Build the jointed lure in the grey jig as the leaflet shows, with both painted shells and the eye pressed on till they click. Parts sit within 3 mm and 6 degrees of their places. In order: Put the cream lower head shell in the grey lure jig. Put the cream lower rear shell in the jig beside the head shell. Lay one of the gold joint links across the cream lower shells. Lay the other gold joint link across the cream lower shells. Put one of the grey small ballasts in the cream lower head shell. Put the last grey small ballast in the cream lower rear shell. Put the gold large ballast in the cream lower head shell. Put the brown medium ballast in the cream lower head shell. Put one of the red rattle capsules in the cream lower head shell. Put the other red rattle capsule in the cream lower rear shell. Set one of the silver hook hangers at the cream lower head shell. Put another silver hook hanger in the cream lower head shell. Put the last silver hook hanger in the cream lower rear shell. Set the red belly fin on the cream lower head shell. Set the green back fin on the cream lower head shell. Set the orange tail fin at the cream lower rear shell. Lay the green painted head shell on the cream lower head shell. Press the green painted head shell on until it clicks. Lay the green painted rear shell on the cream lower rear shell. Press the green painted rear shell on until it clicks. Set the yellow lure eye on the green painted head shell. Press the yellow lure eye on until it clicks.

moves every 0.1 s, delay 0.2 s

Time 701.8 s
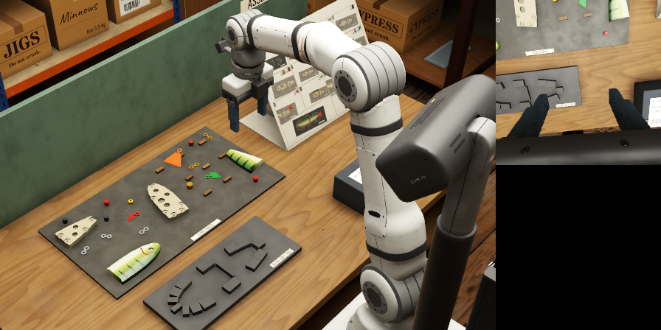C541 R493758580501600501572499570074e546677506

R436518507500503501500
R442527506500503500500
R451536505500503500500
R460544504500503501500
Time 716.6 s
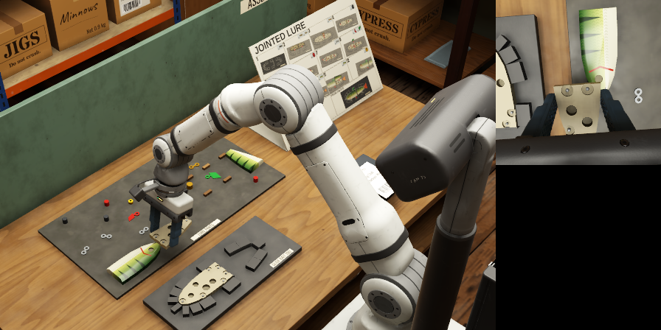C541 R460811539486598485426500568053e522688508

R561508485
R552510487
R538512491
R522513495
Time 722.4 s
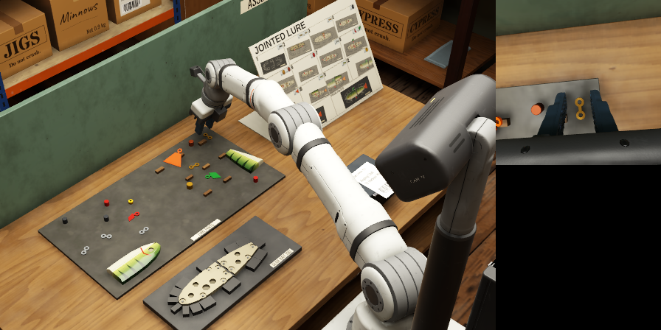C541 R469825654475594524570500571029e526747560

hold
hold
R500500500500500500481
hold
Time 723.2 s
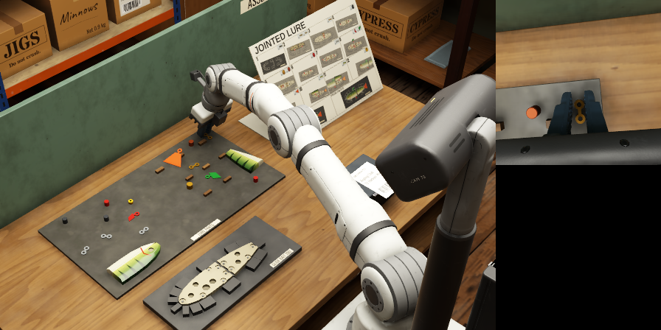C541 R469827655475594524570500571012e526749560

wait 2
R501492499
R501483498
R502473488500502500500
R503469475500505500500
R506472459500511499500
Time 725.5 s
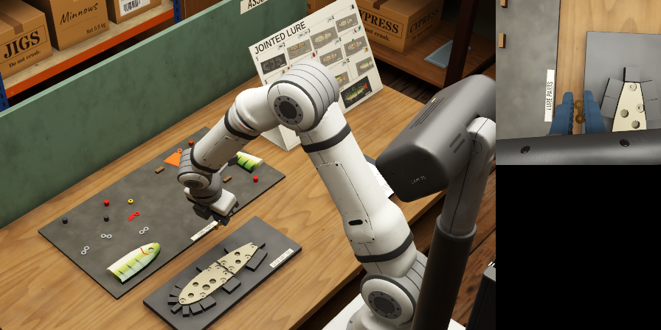C541 R487812548522594527576501435012e524684500

R502516477
R500511491
R500505498
R500501500
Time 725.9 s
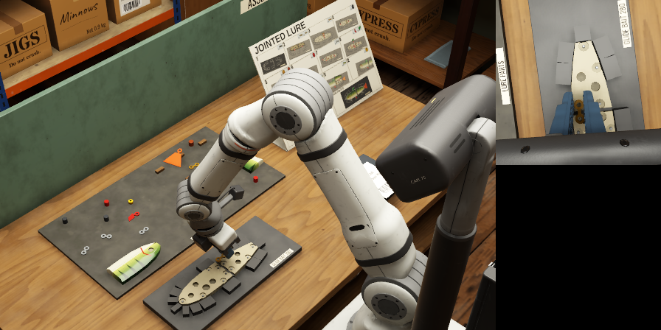C541 R489819533525594524570500428012e520685497

hold
R500500500
R500500499500498500500
R499500499500496500500
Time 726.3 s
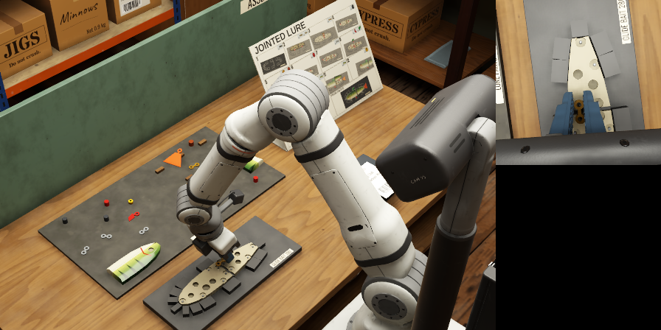C541 R489819533525594524570500428012e520685497

R499502499500496500500
R499504499
R500504499
R500503500
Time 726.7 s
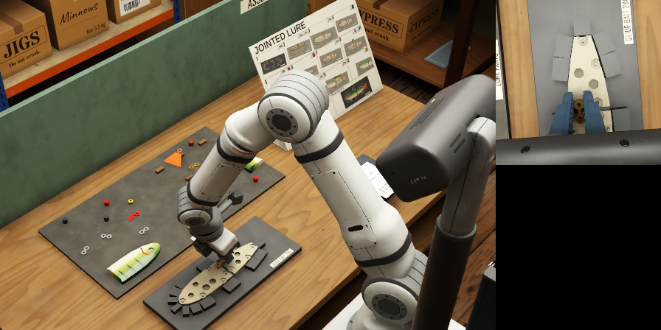C541 R488820533524594525573499431012e520686497

R500502500
hold
hold
R501500500500500500506
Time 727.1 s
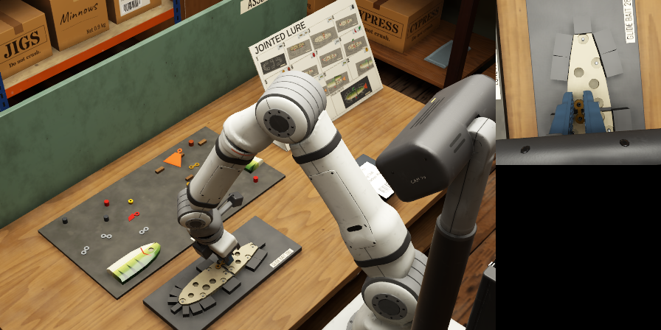C541 R488821533524594525573500431012e519686497

hold
hold
hold
hold
R500496501
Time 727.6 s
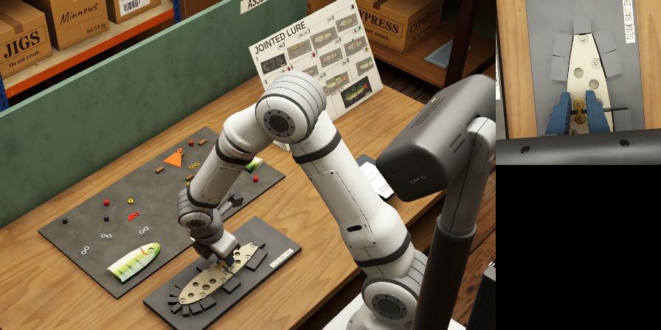C541 R488821533524594525573500431018e519686497

R499489503
R496483514500501501500
R492480530499501502500
R488483548497502503500
R485488559495504505500
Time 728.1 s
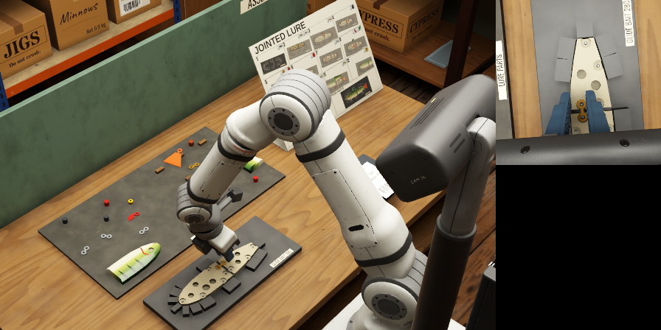C541 R487816536523594524572500431018e522684499

R484493564494505506500
R483496565494504507500
R482498565494504507500
R482499566494505507500
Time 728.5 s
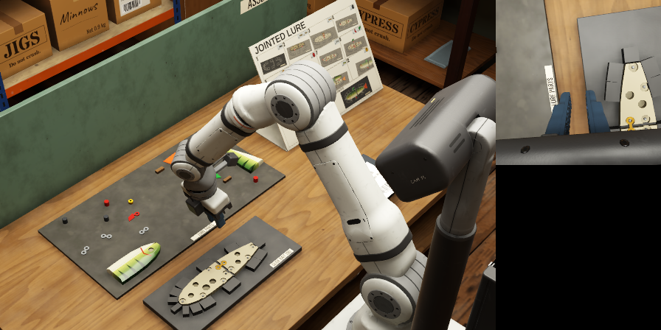C541 R481812561518597516568500427018e523690512

R482501566495505507500
R482502566495504507500
R482503565495504507500
R482505565495504507500
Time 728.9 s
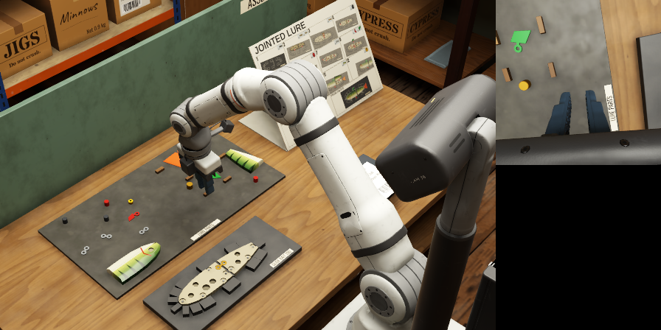C541 R474812588509599507563500423018e520703529

R485509559497504506500
R487513550
R491514534500501502500
R495514518
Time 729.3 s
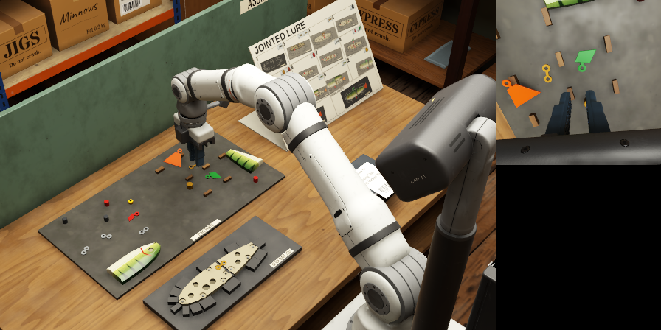C541 R467814613501600500559499419018e518723545

R498510507
hold
hold
hold
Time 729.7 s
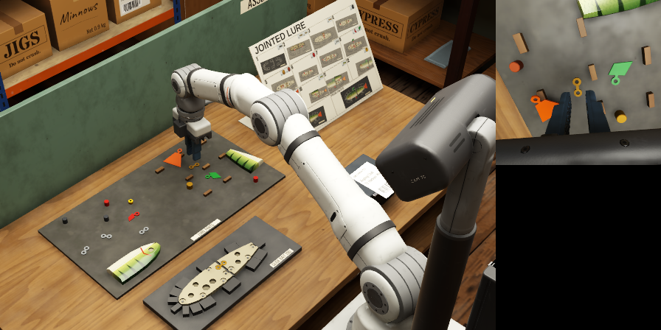C541 R465819621500600500559500419018e517731549

hold
hold
R500504500
R500508500
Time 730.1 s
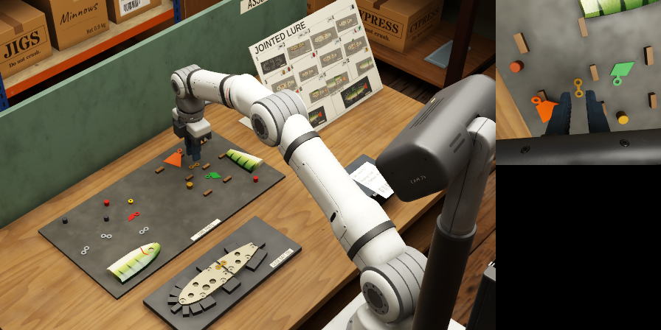C541 R465819621500600500559500419018e517731549

R500511499
R500510499
R500511500
R500513500
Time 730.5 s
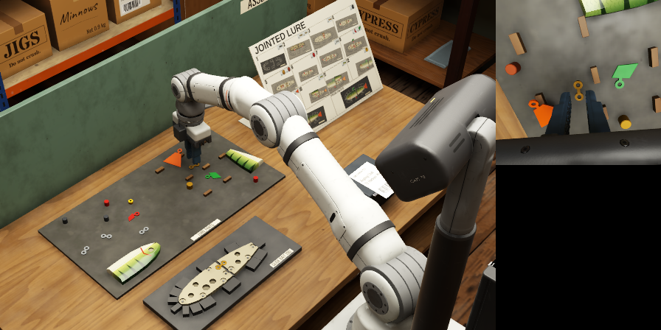C541 R465823620500600500559500419018e516733549

R500511500
R500507500
hold
hold
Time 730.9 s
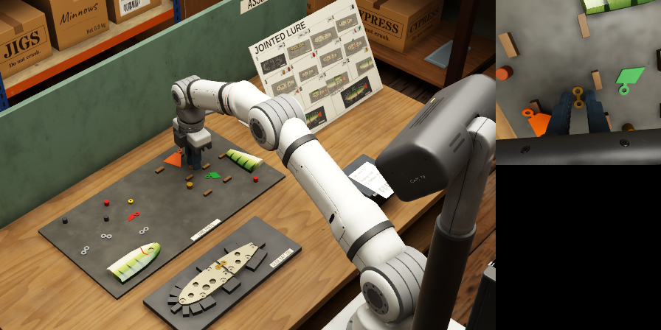C541 R465827620500600500559500419018e516735550

R500500500500500500492
hold
hold
hold
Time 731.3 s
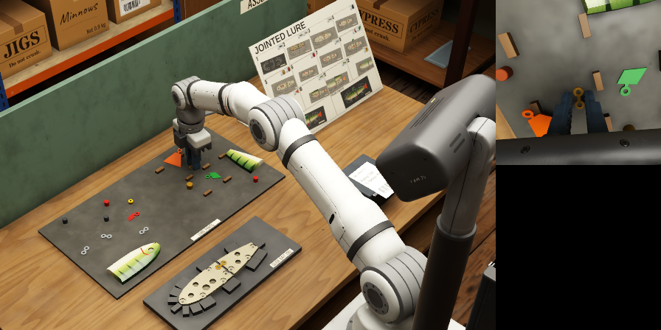C541 R465828621500600500559500419012e516735550

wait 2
R501493499
R501484498
R502474493
R504469485
R509471466500498500500
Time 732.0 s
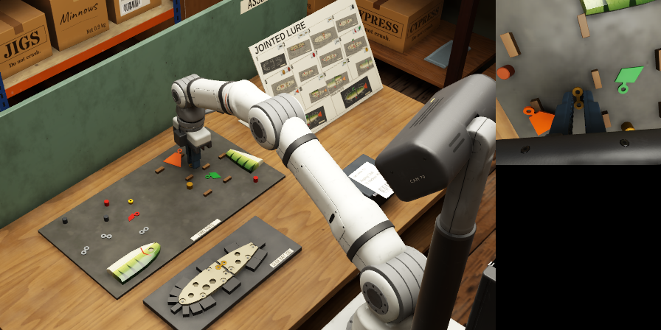C541 R465824620500600500559500419012e516731548

R513477449500497500500
R516485437500496499500
R517491433499496499500
R518496431499496500500
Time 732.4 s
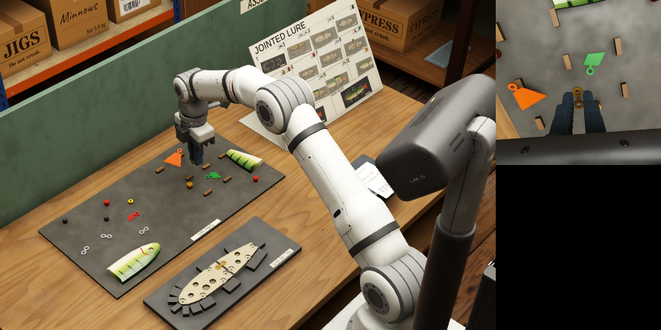C541 R469813605500600501561501421012e521709536

R518498431499496500500
R518500432500495500500
R517501432500495500500
R518501432499496499500
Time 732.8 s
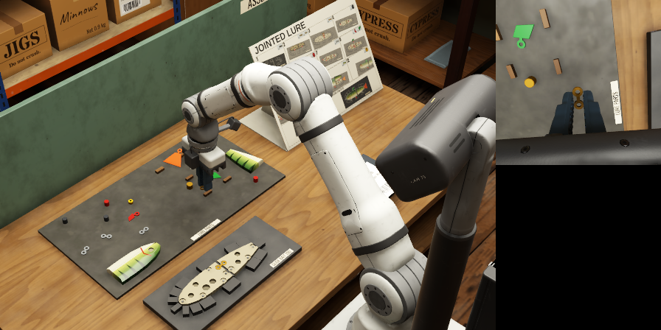C541 R476811577500600500566500425012e526692521

R518501432499496499500
R517505433499496500500
R516508435499496500500
R514512443499497500500
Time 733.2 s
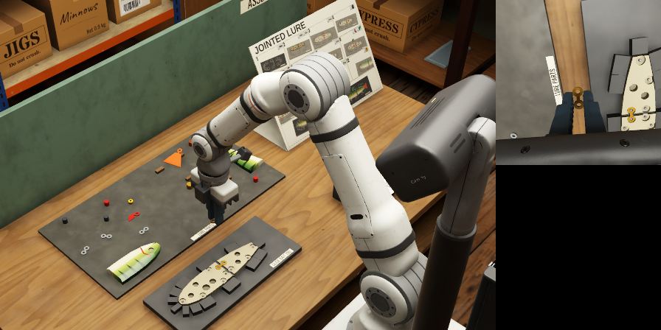C541 R484812549500600501570500429012e531682506

R511515455
R507515473
R504513487
R501508496
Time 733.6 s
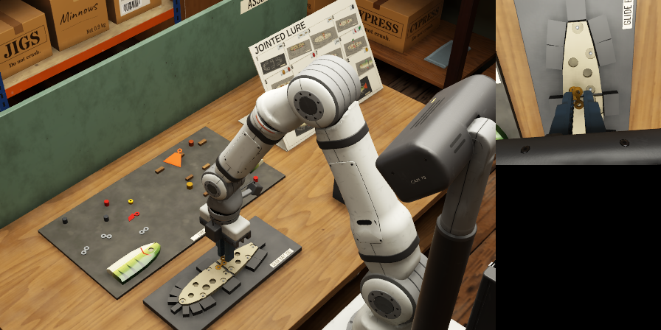C541 R489817527500600500573500431012e531680499

R500503499
hold
hold
R500500501500499500500
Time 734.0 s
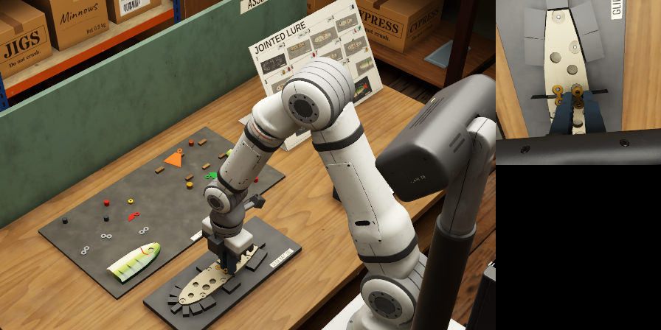C541 R490820525500600500573500431012e530681499

R500500501500498500500
R500501501
R500503500
R500504500
R500504500
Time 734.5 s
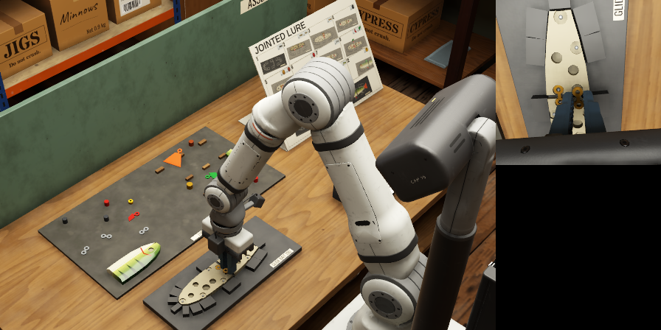C541 R490820526500600500574500433012e530681500

hold
hold
hold
R500499500500500500506
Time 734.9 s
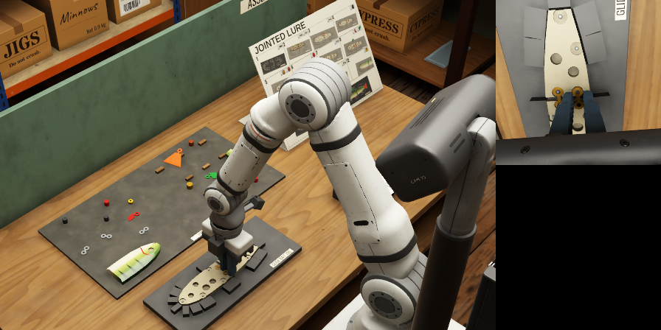C541 R490822526500600500574500433012e529682500

hold
R500500500
hold
R499497500
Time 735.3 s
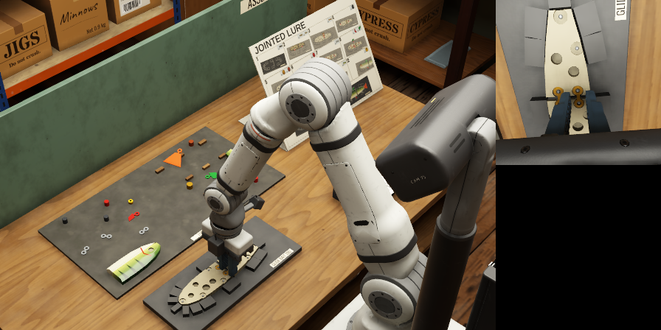C541 R490822526500600500574500433018e529682500

R497490501
R487483506501497500510
R472480513501493499500
R456482520502486498500
R444487525504478497500
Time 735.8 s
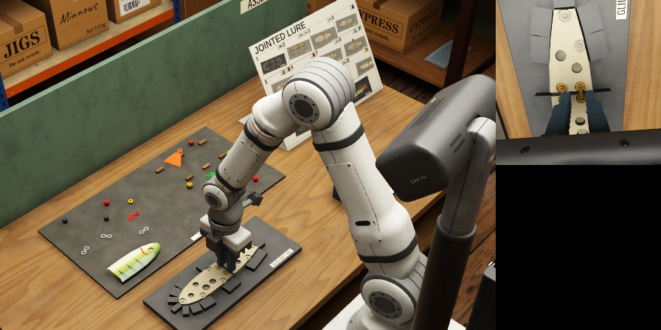C541 R486817527500600500576500435018e530681499

R438492528505473497500
R436495529506471498500
R436497530506470499500
R435499529506469499500
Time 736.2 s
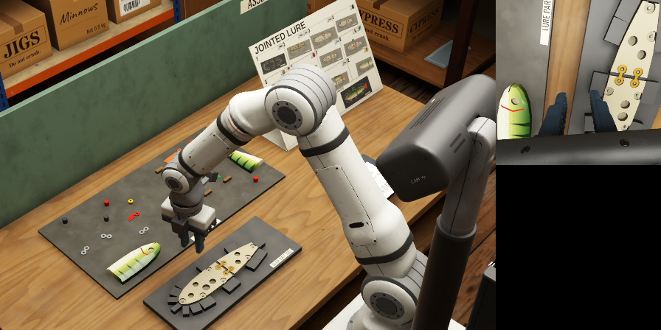C541 R463812537503600506592500462028e517689502

R435500529506470500500
R434500529506470501500
R434500529506470501500
R434501529506470502500
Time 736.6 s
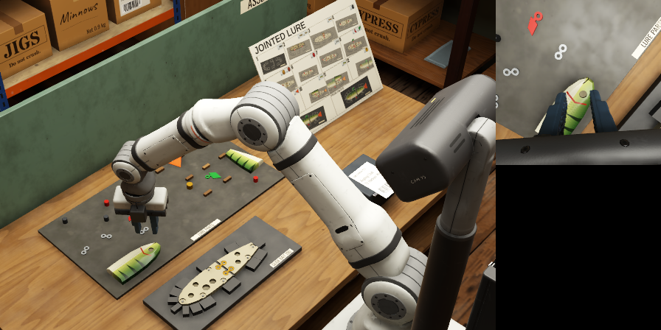C541 R436812549500599515600500504028e504702506

R434503529506470503500
R434504528506472504500
R440507525504478503500
R450511521502486502500
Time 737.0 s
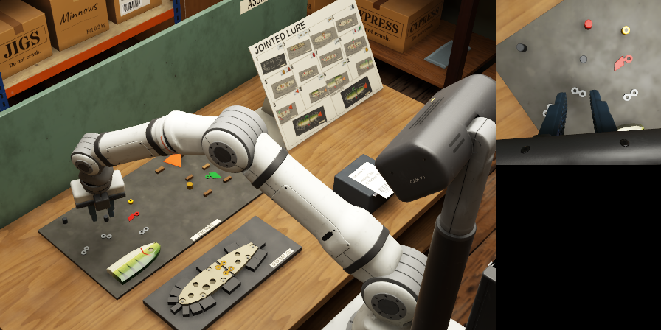C541 R409812561490597521589500545028e491722511

R464514517501493502500
R479514510
R491511505
hold
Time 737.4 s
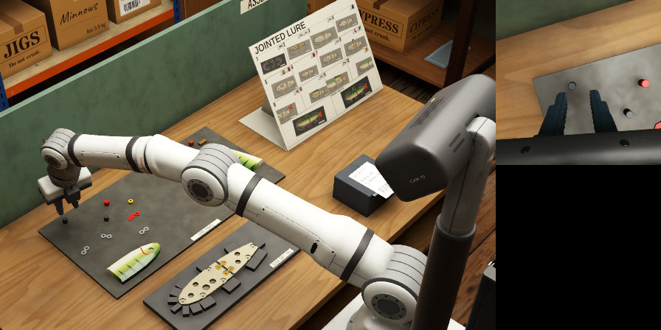C541 R390817568484596521580500560028e482747516

R499501501
hold
hold
R499505500
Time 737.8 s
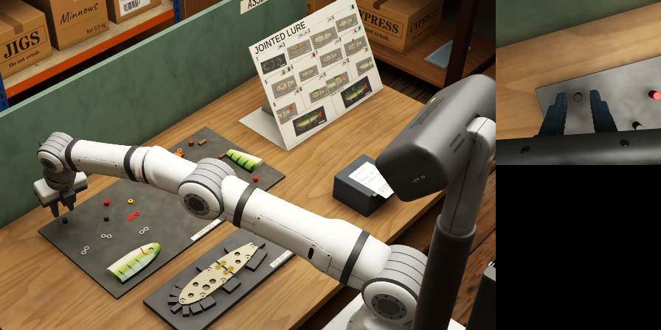C541 R389819569484596522580500560028e482750516

R499510500
R499513499
R499511500
R500508500
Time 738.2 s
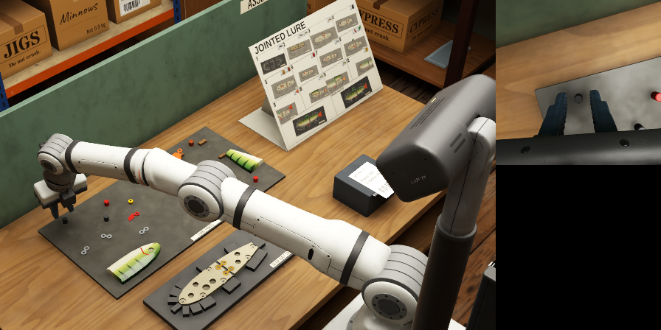C541 R389822569484596522580500560028e482752516

R500505500
R501502500
hold
R500500500
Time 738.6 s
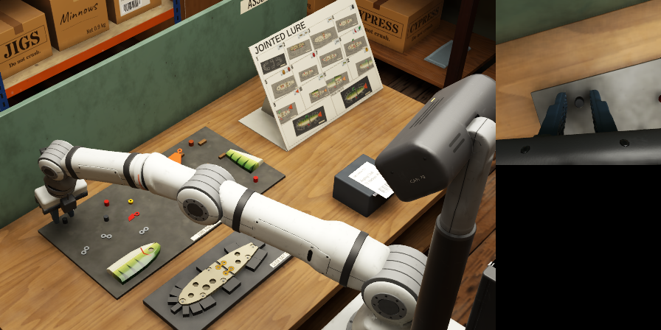C541 R389825569483596522580500560028e481754516

R500500500501500500480
hold
R500500499500500500500
hold
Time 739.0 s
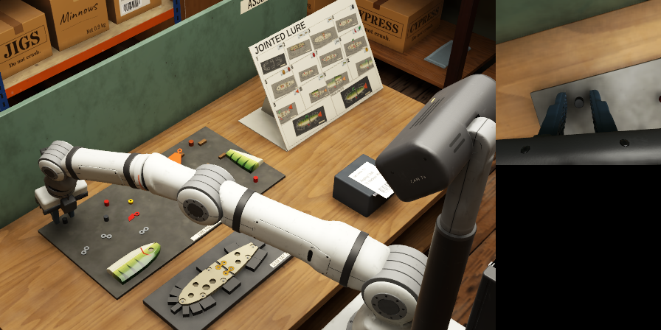C541 R389825569484596522580500560028e481753516

R500500500
hold
hold
hold
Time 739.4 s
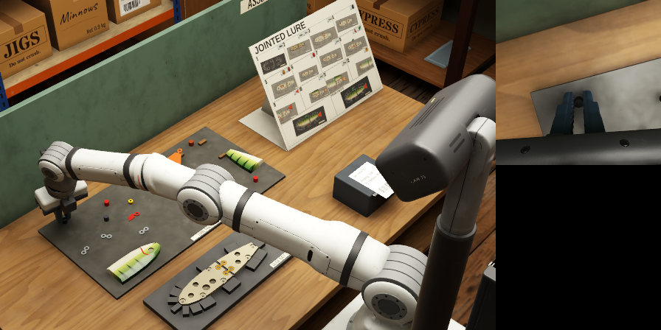C541 R389825569484596522580500560011e481754516

R500493500
R501485499
R508476494
R517473487500501500500
R528477479500504500500
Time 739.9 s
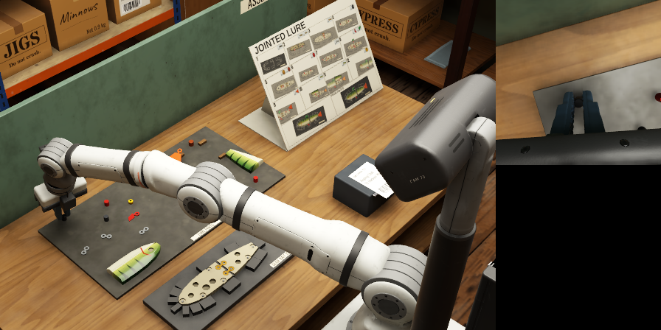C541 R390820568484596522580500560011e482748515

R537484473500507500500
R543490468500509500500
R550492463500510499500
R555496460500511499500
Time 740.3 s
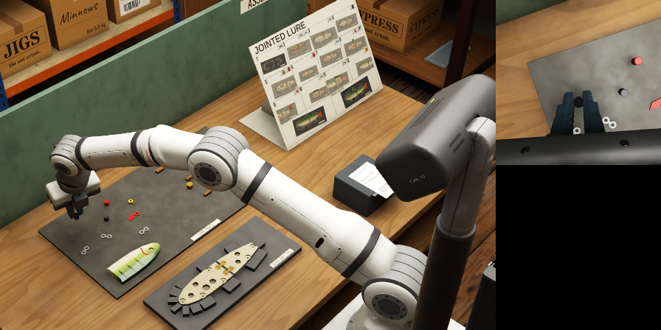C541 R403813558485596524585501553011e491720509

R557498458500512499500
R557500458500512499500
R557501459500513499500
R557501459499513499500
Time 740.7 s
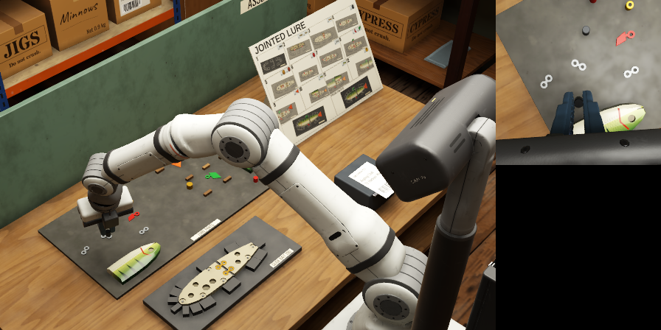C541 R426811541489596526592500538011e503699499

R556501458499512499500
R556503458500512499500
R555505459500512499500
R551507463500510499500
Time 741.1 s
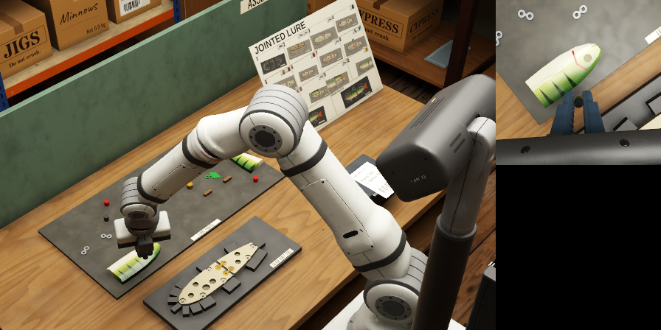C541 R449812524493596527598501522011e515687490

R543509468500506499500
R532511476
R519511486
R509509494
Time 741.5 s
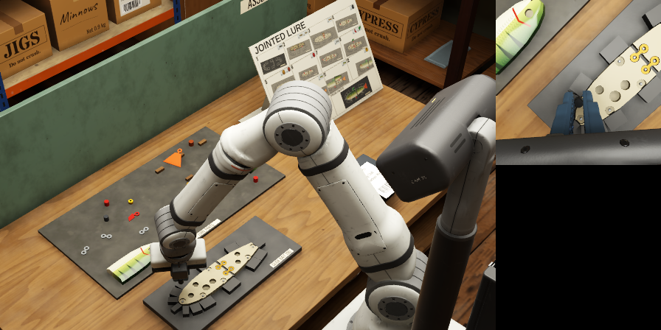C541 R467815511496596528599500513011e522682484

R503505498
hold
hold
R500502499
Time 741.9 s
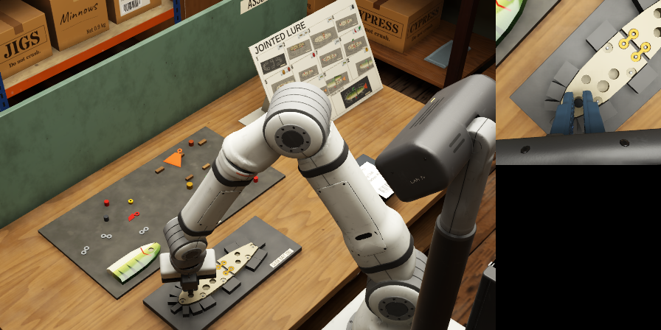C541 R470817509497596528599500513011e521682483

R500504498500501500500
R500504498
R500504500
R501504500
R500505500
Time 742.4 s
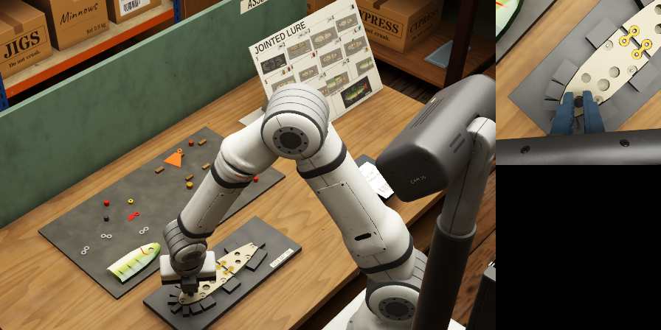C541 R470819509497596528599500512011e520683483

R500505500
R500504500
hold
hold
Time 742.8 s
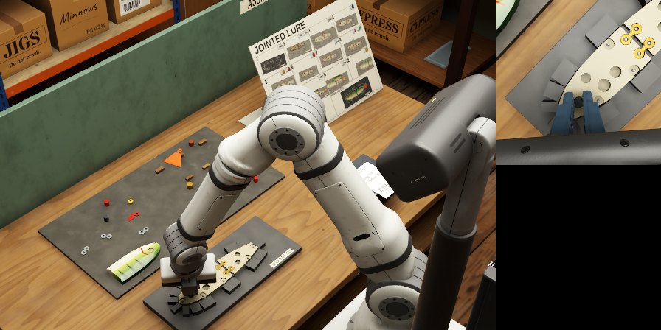C541 R470821509497596528599500512011e518684483

hold
R500501500500500500506
hold
hold
hold
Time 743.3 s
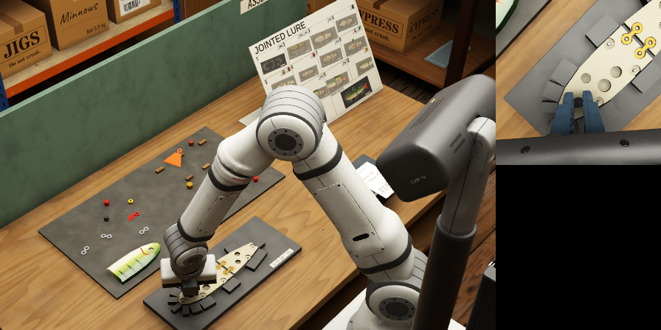C541 R470821509497596528599500512011e518684483

R500498500
R499492501
R497485504500500500512
R487481515499500500500
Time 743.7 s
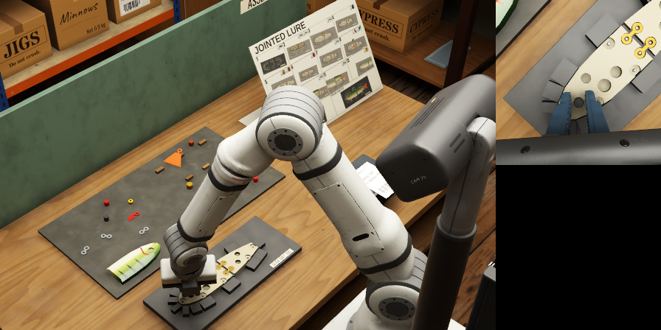C541 R470820509497596528599500512017e519683483

R476482528497500500500
R462486541494500499500
R455491549492500499500
R452495553492500499500
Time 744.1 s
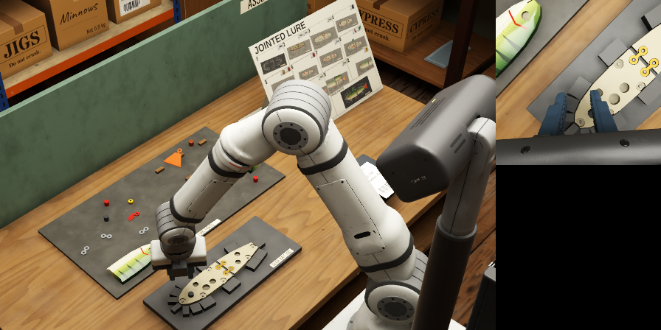C541 R460813519497597524599500512029e519684488

R452498554492500499500
R451499554492500500500
R451501554492500500500
R451503554492500500500
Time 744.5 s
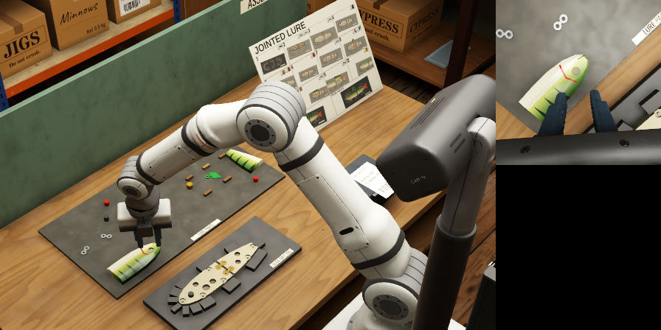C541 R440812541499599512599499511029e508696503

R452505553492500500500
R458509547494500500500
R465512539497500500500
R477513525
